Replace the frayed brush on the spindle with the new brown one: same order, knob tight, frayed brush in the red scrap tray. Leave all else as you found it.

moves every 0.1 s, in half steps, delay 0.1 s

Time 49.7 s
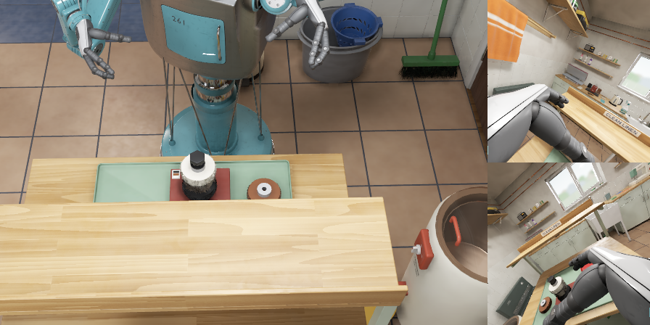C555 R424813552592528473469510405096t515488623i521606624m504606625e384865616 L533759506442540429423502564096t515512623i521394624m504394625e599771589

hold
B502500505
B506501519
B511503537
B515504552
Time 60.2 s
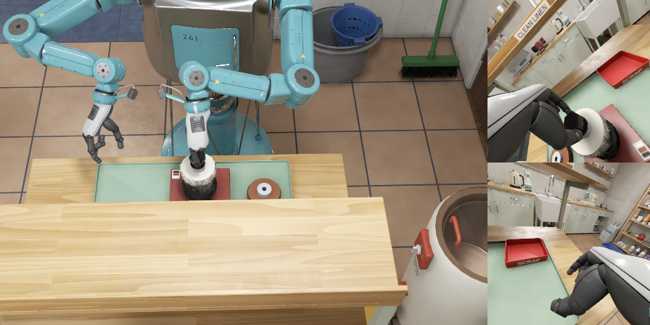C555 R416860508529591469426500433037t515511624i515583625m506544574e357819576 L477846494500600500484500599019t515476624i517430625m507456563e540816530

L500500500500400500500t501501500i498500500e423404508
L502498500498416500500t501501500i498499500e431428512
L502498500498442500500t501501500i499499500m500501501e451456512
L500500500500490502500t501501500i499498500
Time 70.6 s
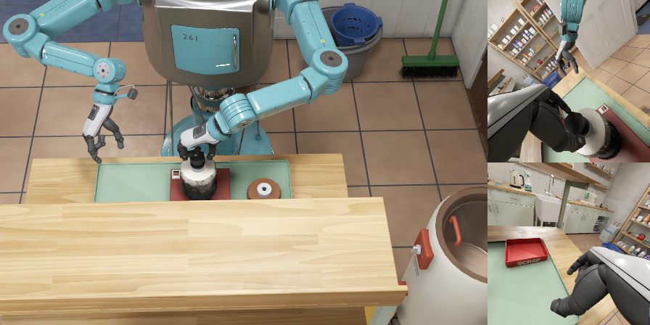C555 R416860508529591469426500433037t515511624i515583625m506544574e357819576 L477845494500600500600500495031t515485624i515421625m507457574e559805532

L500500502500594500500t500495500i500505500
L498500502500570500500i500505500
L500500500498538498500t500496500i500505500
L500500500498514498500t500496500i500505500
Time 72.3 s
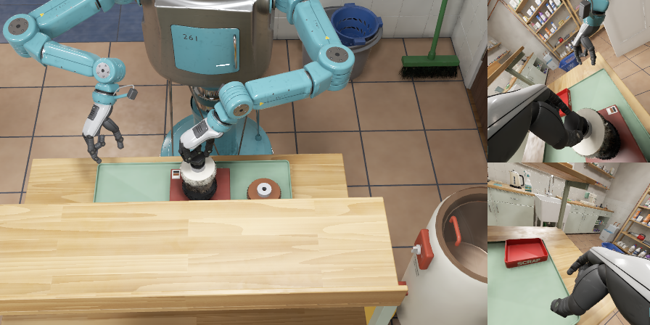C555 R416860508529591469426500433037t515511624i515583625m506544574e357819576 L477846494500600500589500545019t515477624i515430625m507457566e564802533

L500500500500394500500t502482496i503520495m500499498
L500500500500388500500t501484496i502518495
L500500500500384500500m500499499
L500500500500384498500t502484496m500499499e403488486
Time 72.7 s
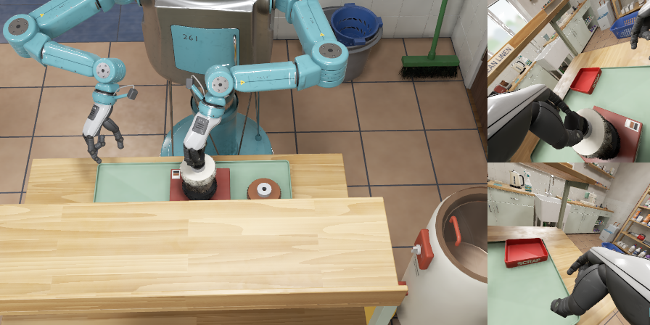C555 R416860508529591469426500433037t515511624i515583625m506544574e357819576 L477846494500600500534500594020t515477624i516429625m507456563e558798532

L500500500500384498500t502485497i502517496
L500500502500384498500t501492499i501508499e392478501
L500500502500384498500t500499500i500499500m500501501e389458513
L500500502500398498500t500501500i500499500e400470516
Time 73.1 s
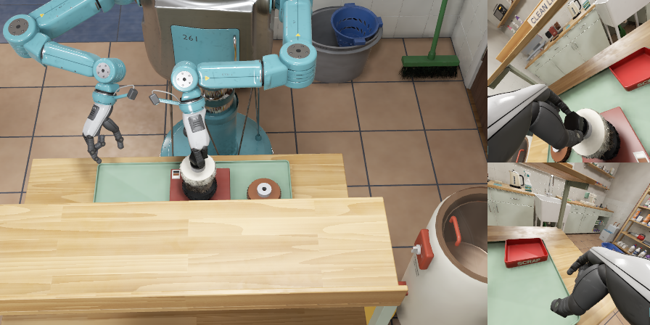C555 R416860508529591469426500433037t515511624i515583625m506544574e357819576 L477846494499600501453499588021t515478624i515430625m507455563e537796530

L500500500500420500500t500501500i500498500
L500500500500464500500t500502500i500499500
L500498500498516500500t500503500i500497500e510490499
L500498500498564500500t500506500i500494500m500500504e553474494
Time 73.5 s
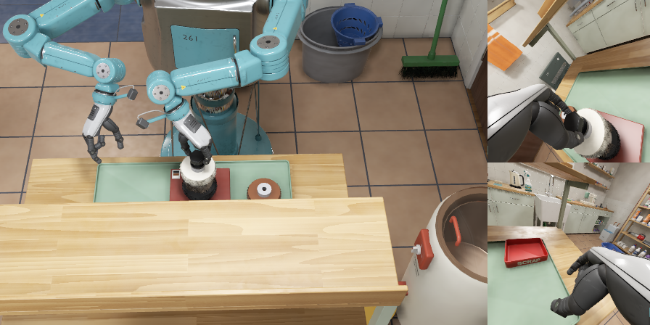C555 R416860508529591469426500433037t515511624i515583625m506544574e357819576 L477845494500600500414499551024t515480625i515427626m507456564e522793533

L502500500500596500500m500500506
L502502500502610500500t500503500m500501507
L500500500500614500500i500499500m500500506
L500500502500614500500m500500505
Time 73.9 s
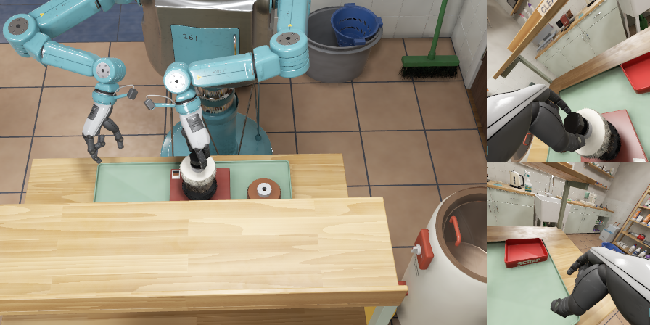C555 R416860508529591469426500433037t515511624i515583625m506544574e357818576 L477846494500600500458500591032t515485625i515421626m507456569e538789531

L500500502500614500500e602510510
L500500500502612500500
L500498498502608500500
L500500498500602502500
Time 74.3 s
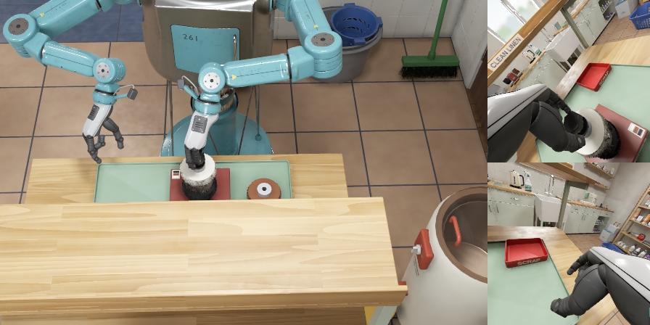C555 R416860508529591469426500433037t515511624i515583625m506544574e357819576 L477846495501600500538499593032t515485625i515421626m507456574e557791533

L500500498500596502500
L500500498502590502500
L500500498502590502500
L500500498500592500500e467550487
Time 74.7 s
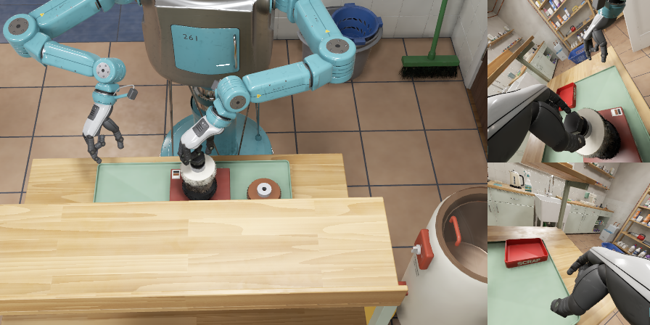C555 R416860508529591469426500433037t515511624i515583625m506544574e357819576 L477845495501600500589499546032t515485625i515421626m507456574e564798534

L500500498498596500500
L500502500500604500500
L500500502500604500500t500495500i500505500
L498500502500588500500i500510500
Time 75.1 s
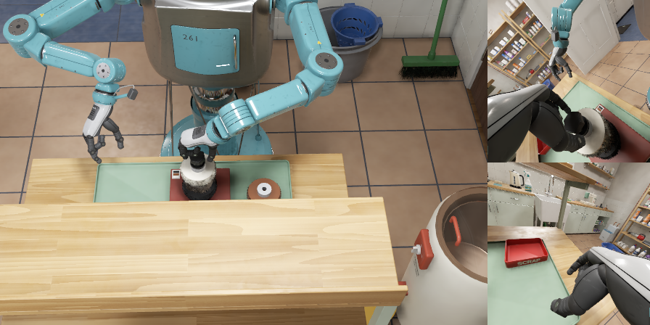C555 R416860508529591469426500433037t515511624i515583625m506544574e357819576 L477845494500600500598500479032t515485625i515421626m507456574e554806531

L498500500498552500500t500495500i500506500
L500500500498500498500t500495500i500506500
L502500498498450498500e564498503
L502500498498412498500t501498499i500504499
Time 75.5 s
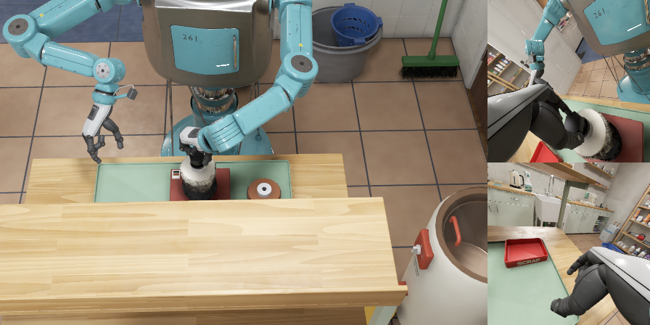C555 R415860508529591469426500433037t515511624i515583625m506544574e357819576 L476845494500600500583501445023t515481625i515428626m507456574e541806529

L502500500500396500500t502490498i502513497m500500498
L502500500500396502500t503482496i503521494m500500497
L502500500500400502500t503479495i503524493m500500497
L502498500500404502500t503479495i503524493m500500497e537454513
